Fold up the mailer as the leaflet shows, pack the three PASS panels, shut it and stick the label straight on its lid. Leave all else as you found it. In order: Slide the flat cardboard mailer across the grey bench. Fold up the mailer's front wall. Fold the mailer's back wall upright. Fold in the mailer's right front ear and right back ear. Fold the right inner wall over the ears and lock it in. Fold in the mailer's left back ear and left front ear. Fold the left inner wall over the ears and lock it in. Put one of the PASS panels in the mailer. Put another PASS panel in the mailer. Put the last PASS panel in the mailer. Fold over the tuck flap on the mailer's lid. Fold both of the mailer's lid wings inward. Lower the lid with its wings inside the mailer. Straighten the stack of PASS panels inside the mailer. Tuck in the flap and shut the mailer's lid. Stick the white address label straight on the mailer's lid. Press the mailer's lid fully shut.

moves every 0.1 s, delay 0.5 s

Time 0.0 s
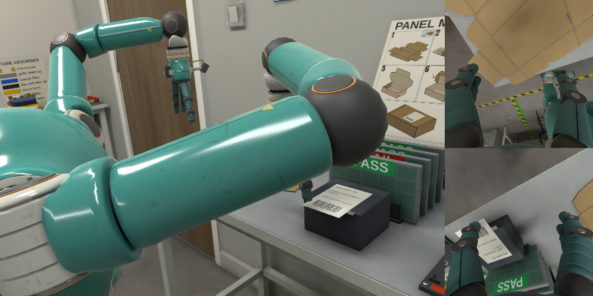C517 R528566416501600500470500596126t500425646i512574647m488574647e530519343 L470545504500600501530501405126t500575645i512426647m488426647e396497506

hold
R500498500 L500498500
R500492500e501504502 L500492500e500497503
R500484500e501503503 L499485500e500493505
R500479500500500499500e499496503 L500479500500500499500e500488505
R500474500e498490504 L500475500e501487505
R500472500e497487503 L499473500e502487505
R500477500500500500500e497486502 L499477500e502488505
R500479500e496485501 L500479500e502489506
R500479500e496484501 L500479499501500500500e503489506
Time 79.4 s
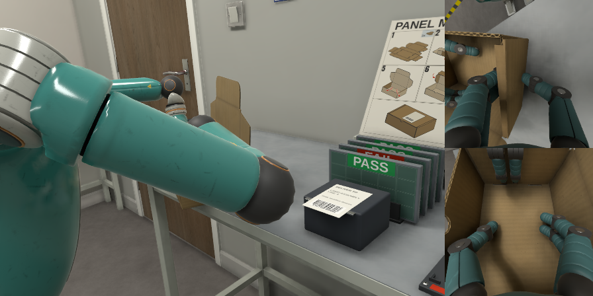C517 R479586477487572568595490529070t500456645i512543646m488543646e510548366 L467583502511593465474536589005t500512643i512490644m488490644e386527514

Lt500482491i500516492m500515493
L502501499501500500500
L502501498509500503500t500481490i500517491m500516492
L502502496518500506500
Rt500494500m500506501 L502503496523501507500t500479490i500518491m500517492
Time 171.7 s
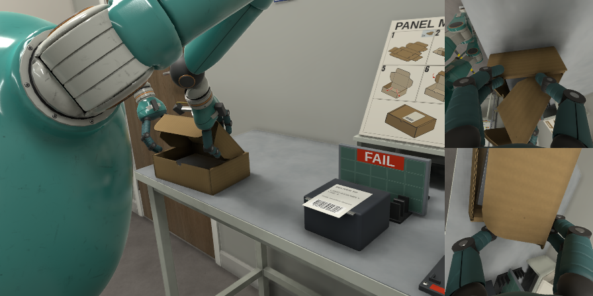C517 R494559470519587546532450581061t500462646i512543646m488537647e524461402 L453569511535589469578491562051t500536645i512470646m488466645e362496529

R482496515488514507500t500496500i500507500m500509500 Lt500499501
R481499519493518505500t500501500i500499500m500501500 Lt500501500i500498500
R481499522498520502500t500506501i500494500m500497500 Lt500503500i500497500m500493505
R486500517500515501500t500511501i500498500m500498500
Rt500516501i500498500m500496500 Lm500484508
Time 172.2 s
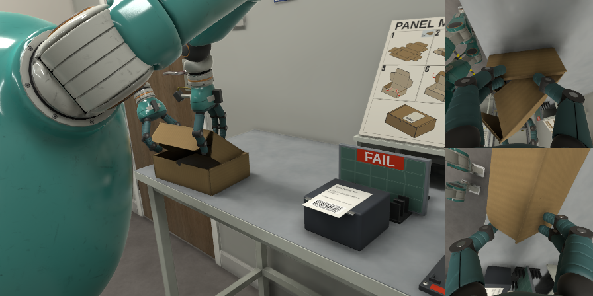C517 R489557469505599511544488589074t500455646i512548646m488544647e522465408 L453570511535589470578490562047t500533644i512471646m488467644e362495529

Rt500517501 Lm500482507
Ri500498501 Li500497501m500479508
Lm500476508
Li500496502m500473509
Lt500500501m500470509
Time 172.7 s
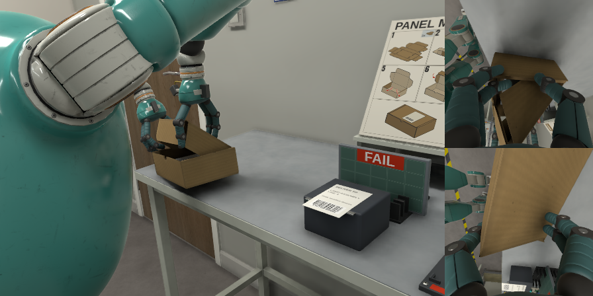C517 R482555473499600498564503577093t500440644i512551646m488549647e516467416 L452571512533589470578492562044t500536645i512468646m488480640e362495529

Li500496501m500468508
L503511490499501499500i500496501m500466508
R499504508 L504509491500506498500m500465507
R500505505501505499500 L505508493501512496500i500496500m500465505
R501506503 L506506494502514495500m500476500
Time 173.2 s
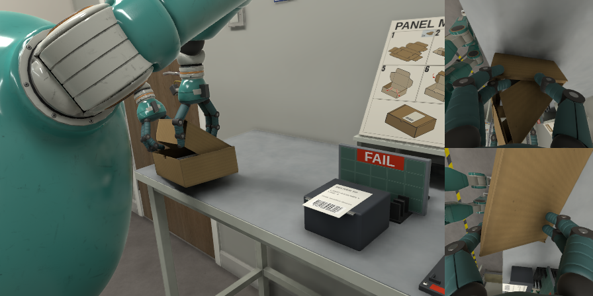C517 R481555473498600498564503577092t500441644i512552647m488549646e517467416 L452571513533590470578492562045t500535645i512468646m488479641e363495529

R503505503501504499500 L505504495503516496500m500483498
R504505503502503499500t500518501i500498500m500498500 L505503496503517496500m500486498
R504505501 L503502497502516496500m500490498
R504505500500502499500t500513501i500499500m500500501 L501503497501511497500t500502500i500504500m500493498
R503506498499501499500t500504501i500500499m500504500 Li500506500m500495498
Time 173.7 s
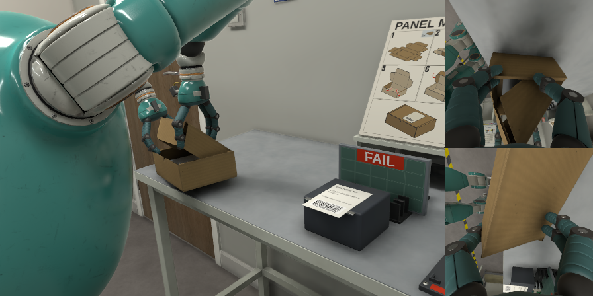C517 R481556472498600498564502576091t500441644i512551647m488547647e517468415 L453571513533589469583488554055t500534645i512465647m488458649e363495529

R503507497499500500500t500499501i500501500m500506500 L500504497i500507500m500496498
R504508497498499500500 L500504497i500508501m500497499
R505509495498498500500 L501504497499502498500t500499500i500509501m500498499
R505509494498498500500 Li500509501m500499499
R505508494i500499500m500501500 Li500510501m500500499
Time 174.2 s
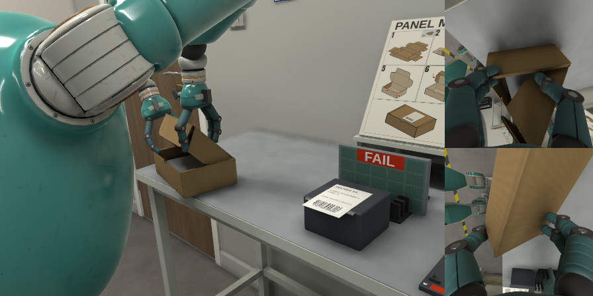C517 R483558471498600500565501576084t500448645i512552647m488546647e519468414 L455570513531589468592480535060t500536646i512460646m488457648e365497530

Lm500501499
Rt500503500i500497501 L500504499i500509501
Ri500496501 Lt500499500i500509500m500500498
Lm500500498
Ri500495502 Li500509501m500500498
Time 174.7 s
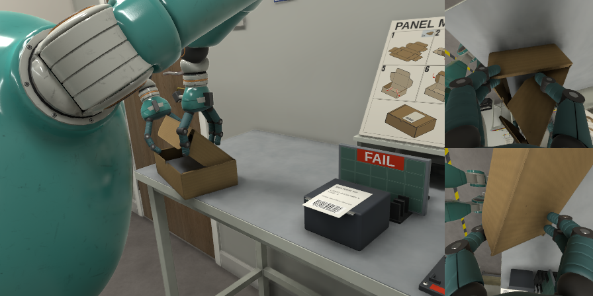C517 R483560469498600499563502578090t500445645i512554646m488551647e520469413 L455570512531590469592480534057t500536646i512463646m488461648e366497530

Rt500504501 Lm500500498
Lm500500498
Rt500499501i500499502m500505500 L501503500498501499500m500500498
R502505497496499501500t500497500i500501502m500506500 L501506502495498503500m500500498
R502505496495498502500t500497500i500502502 L501509504492495508500t500499499m500500498
